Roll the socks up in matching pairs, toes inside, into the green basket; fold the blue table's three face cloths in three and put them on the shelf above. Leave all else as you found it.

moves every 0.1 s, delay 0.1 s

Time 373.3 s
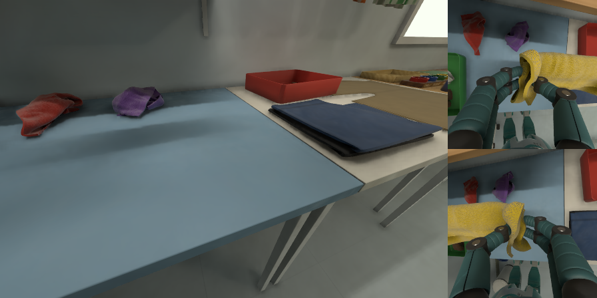C535 R492446340472591532593517533010t500480646i512508646m488507646e578411304 L439447321502591542593483532006t500516646i512493647m488494647e392416242 E480535

R501474499e497489498 L500474498e506485498
R501482500500500500500e497491497 L500482499e507488497
R499485501e496492495 L500485501e509489497
R499491503499500500500e494494493 L498491503499500500500e511490495
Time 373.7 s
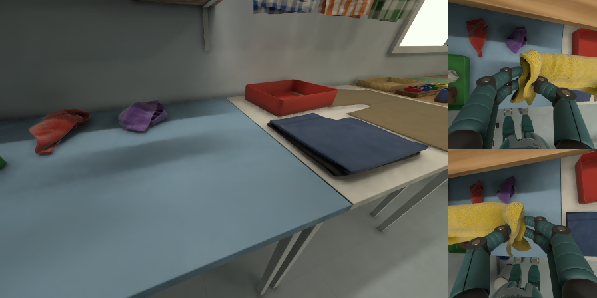C536 R493448339472590532593517533010t500480646i512508646m488507646e578420303 L441449321502590543593483533006t500516646i512493647m488494647e396423242 E480535

R498505505498500499500e493504498 L497505505497500499500e508500499
R498510505498500499500e495509502 L498509505e503506503
L498509504
hold
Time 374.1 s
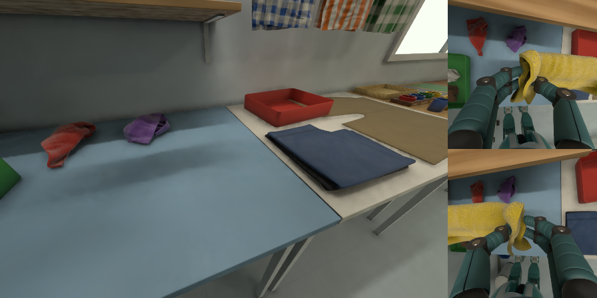C535 R492460339472591530593517533010t500480646i512508646m488507646e574432301 L439460320503592540593482534006t500516646i512493647m488494647e399434239 E480535

hold
hold
hold
hold
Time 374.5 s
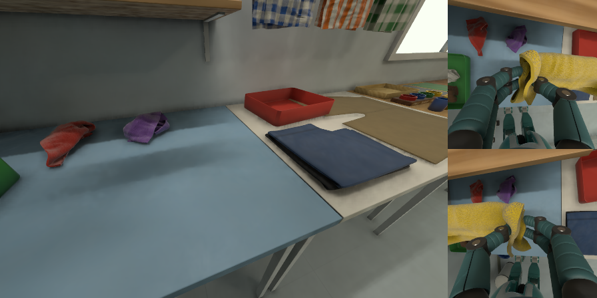C535 R492459339472591530593517533010t500480646i512508646m488507646e575431301 L440459320503591541593483533006t500516646i512493647m488494647e399434239 E480535

hold
B502500500
B505500500
L500499500 B508500500
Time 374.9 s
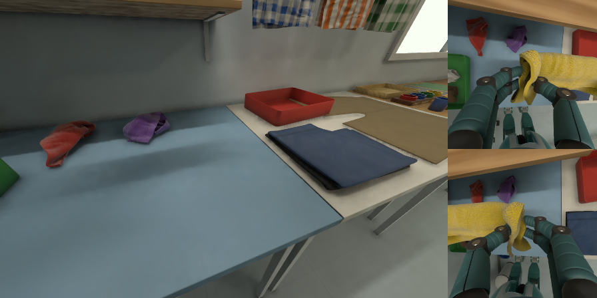C536 R491456339472591530593517533010t500480646i512508646m488507646e573429301 L438457320503591541593483533006t500516646i512493647m488494647e397431240 E480535

B509500499
B508500499
B506500499
B504500499
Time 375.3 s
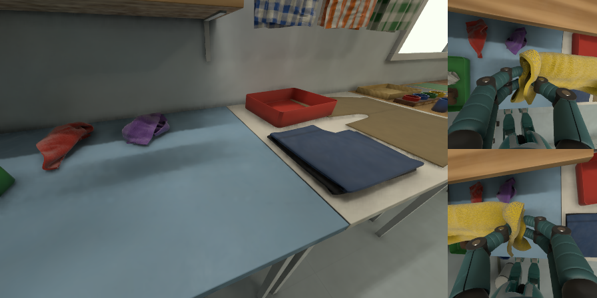C536 R493456339473591530593517533010t500480646i512508646m488507646e576428300 L441457321503591540593483533006t500516646i512493647m488494647e399431240 E480535

R500500499 L500500499 B496500500
B489501501
B488501501
hold
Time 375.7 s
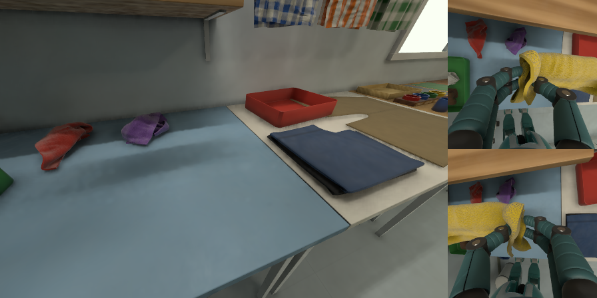C536 R493457338473592530593517533010t500480646i512508646m488507646e576429298 L441457319503592540593483533006t500516646i512493647m488494647e400431237 E480535

hold
hold
hold
hold
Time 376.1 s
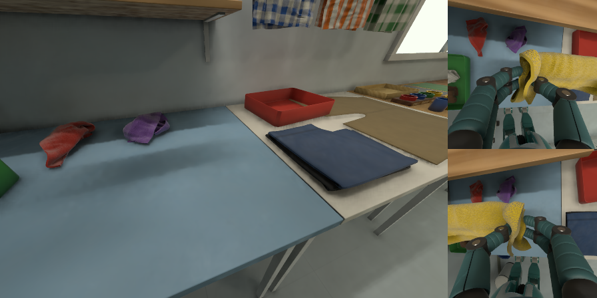C536 R490458340473591530593517533010t500480646i512508646m488507646e573429301 L438458321503591540593483533006t500516646i512493647m488494647e397432240 E480535

hold
hold
hold
hold
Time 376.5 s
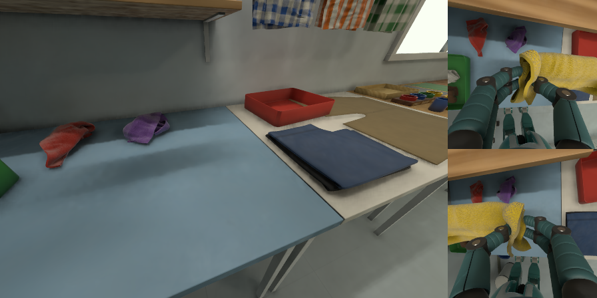C536 R491456339472591530593517533010t500480646i512508646m488507646e573429300 L438457320503591541593483533006t500516646i512493647m488494647e397431239 E480535

hold
hold
hold
hold
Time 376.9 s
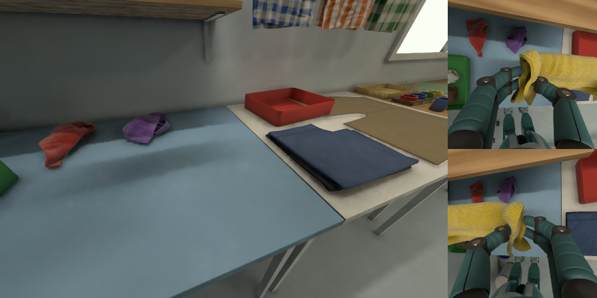C536 R491456338472591530593517533010t500480646i512508646m488507646e573429300 L438457320503591541593483533006t500516646i512493647m488494647e397431239 E480535

hold
E502502
E518512
E548531
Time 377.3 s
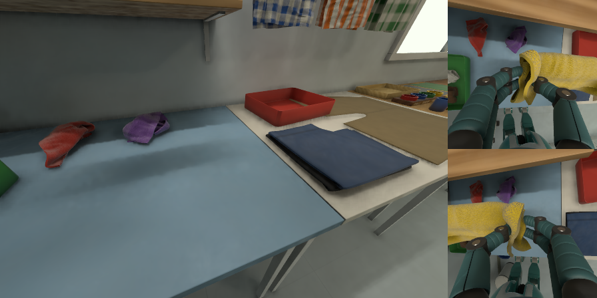C536 R491457339472591530593517533010t500480646i512508646m488507646e573429300 L438457320503591541593483533006t500516646i512493647m488494647e397431239 E480536

R500500500 L500500500 E581551
E603565
E607567
E590557
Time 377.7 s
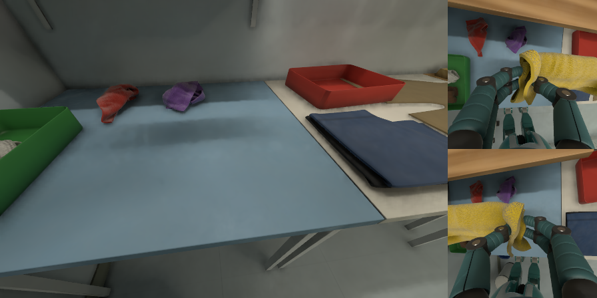C544 R517453339479591535598517512010t500480646i512508646m488507646e590425284 L463454333511591539598483513006t500516646i512493647m488494647e405428262 E496546

E557537
hold
hold
hold
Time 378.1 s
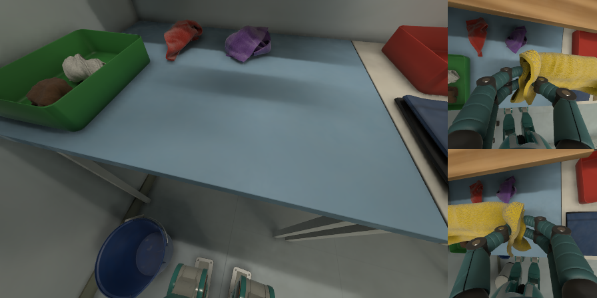C556 R552451331494591540595517476010t500480646i512508646m488507646e600423253 L499452344525591532596483476006t500516646i512493647m488494647e420426299 E514557

hold
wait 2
B501499500
B508495500
B521487499
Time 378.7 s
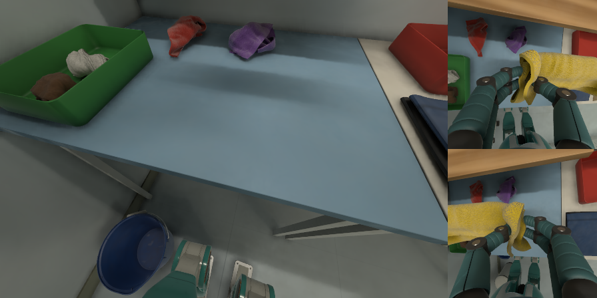C557 R554451330495591541595517474010t500480646i512508646m488507646e600423251 L501451344526591532595482474006t500516646i512493647m488494647e421426301 E514557

B533479499
B539475499
B536477499
B526484499
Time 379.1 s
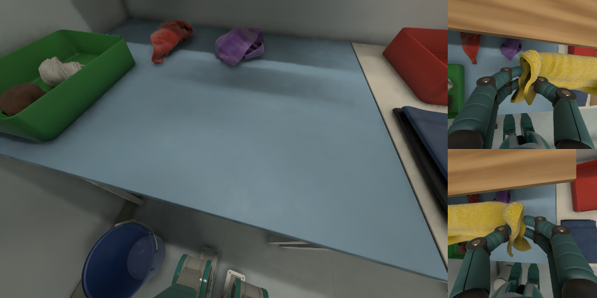C557 R559451333494591540595517474010t500480646i512508646m488507646e603422252 L506451348525591532595483475006t500516646i512493647m488494647e423425302 E514557

B511493499
hold
hold
hold
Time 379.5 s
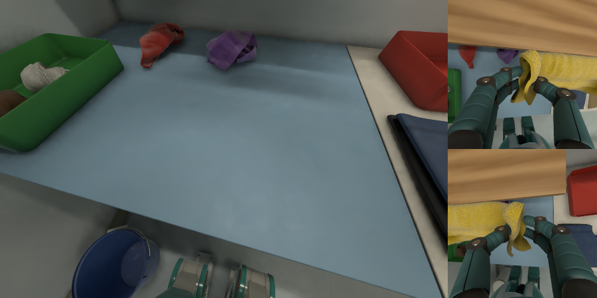C558 R557450326495591541595517474010t500480646i512508646m488507646e603422248 L504450341526591532595482474006t500516646i512493647m488494647e424425298 E514557

hold
hold
hold
hold
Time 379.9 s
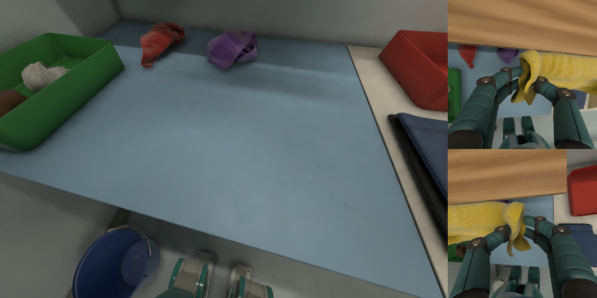C558 R558451327494591540595517474010t500480646i512508646m488507646e604423248 L505451342525591532595483474006t500516646i512493647m488494647e424425298 E514557

hold
hold
R502500505501500500500 L501500505500500499500
R502500510502500501500 L501500510501500498500
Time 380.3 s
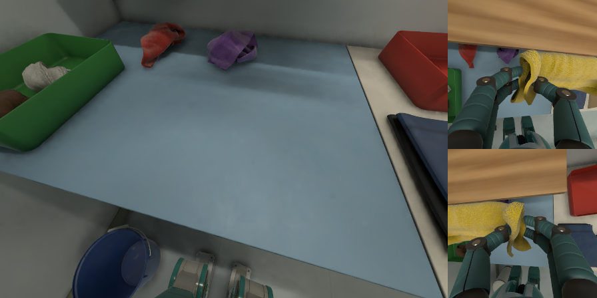C558 R558450327494591541595517474010t500480646i512508646m488507646e604423248 L505451342526591532595482474006t500516646i512493647m488494647e425425298 E514557

R504500516503501502500 L502500516502499497500
R505500521505501502500 L503500521503499496500
R506500524505501502500 L503500524504499496500
R506500524505501502500 L503501525504499496500
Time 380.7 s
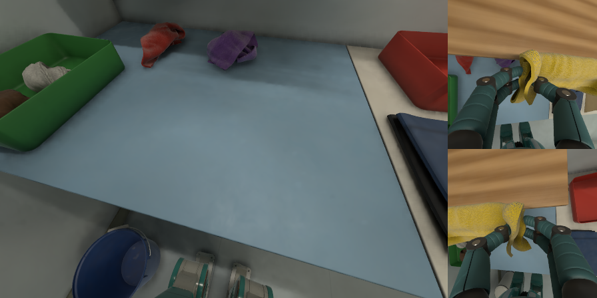C558 R560450335493589546594521474010t500480646i512508646m488507646e603424250 L506451350530589535594478475006t500516646i512493647m488494647e426427299 E514557

R506501524505501502500 L503501525504498496500
R507501524506501501500 L504500524504498496500
R507501524506501501500 L504500524504499497500
R507500523505501501500 L504501524504499497500
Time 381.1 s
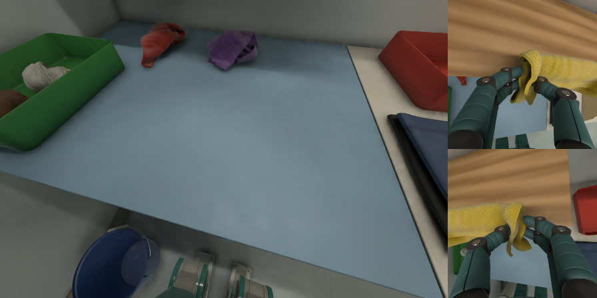C558 R563451347491584553593526475010t500480646i512508646m488507646e600427254 L508451362534584541593474475006t500516646i512494647m488494647e429429301 E514557

R506500523505501500500 L505502524504498497500
R506501524505501499500 L504501524505498498500
R507502524505502499500 L505501523505498498500
R507502523506502499500 L505502524505498498500
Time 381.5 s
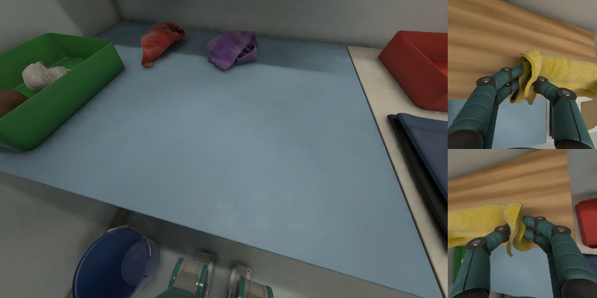C558 R565451356492581558593527475010t500480646i512508646m488507646e597428257 L510451371536581546593473475006t500517646i512494647m488494647e433431302 E514557

R507502523506502499500 L506503524506498499500
R507503523506502499500 L506504524506498499500
R506504523505502498500 L505504524506498499500
R506505523505501498500 L505505523505498499500
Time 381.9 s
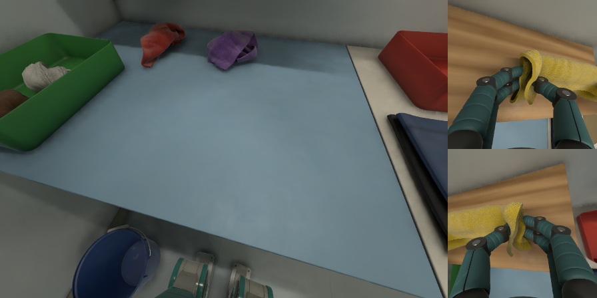C558 R568452368495576565593528475010t500480646i512508646m488507646e591431262 L514453383537576554593472475006t500517646i512494647m488494647e440433303 E514557

R506506523506501498500 L505506523505499499500
R507508522506502499500 L505509522505499499500
R506510519504502499500 L504511519505498499500
R505512515503501499500 L503512516504498499500
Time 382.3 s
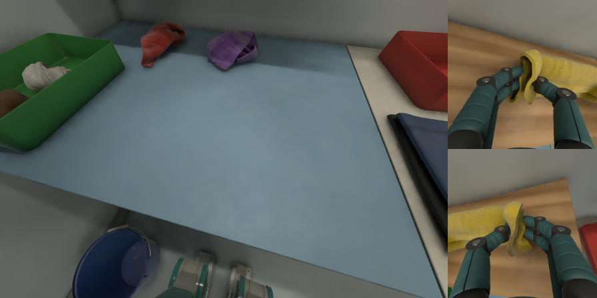C558 R570455377497571570593528475010t500480646i512508646m488507646e587434265 L516456391537572559593473475006t500517646i512494647m488494647e446435303 E514557

R503511511503501499500 L502511511
R502509507 L501509507
L500504504501500500500
R501501500
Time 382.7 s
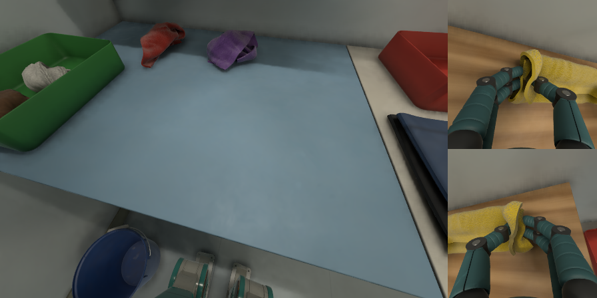C558 R571459381499569572593527475010t500480646i512507646m488507646e584437267 L517460395537570561593473475006t500517646i512494647m488494647e449438303 E514557

L499500500
hold
hold
R502501501 L499501501
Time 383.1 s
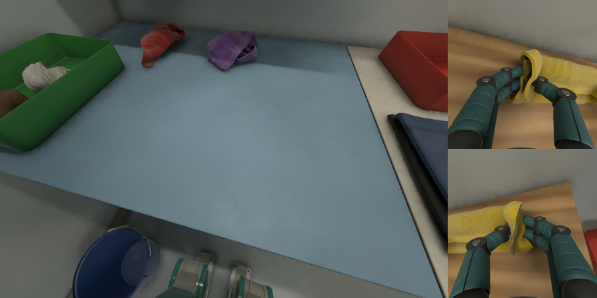C558 R571459381499569572593527475010t500480646i512507646m488507646e585437267 L517460395537569562593473475006t500517646i512494647m488494647e449438303 E514557

R502502501 L499501502
R502503502 L500503503
R502503503 L500503503
R503504503 L499504504
